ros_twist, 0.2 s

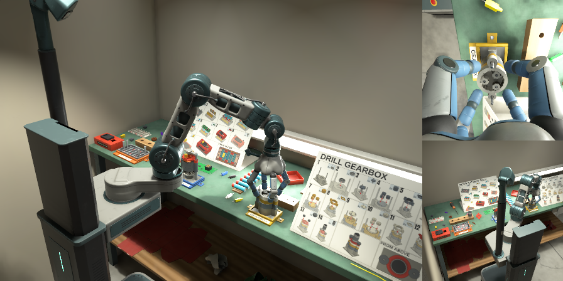R 370 -439 99, 0 0 -100, 70 -72 0, 62, tips 0 -40 158, 40 0 158, 0 40 157, -41 0 157. Base. Camera -611 -928 791, 72 56 -41, 62 -79 1

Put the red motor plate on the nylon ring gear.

twist: {linear: {x: 0.000, y: 0.000, z: 0.000}, angular: {x: 0.00, y: 0.00, z: 0.00}}
gripper: {position: 0.066}
thumb: {thumb_x: 0.000, thumb_y: 0.000, thumb_z: 0.000}
index: {index_x: 0.000, index_y: 0.000, index_z: 0.000}
middle: {middle_x: 0.000, middle_y: 0.000, middle_z: 0.000}
ring: {ring_x: 0.000, ring_y: 0.000, ring_z: 0.000}
cmd_vel: {linear: {x: 0.000, y: 0.000}, angular: {z: 0.00}}
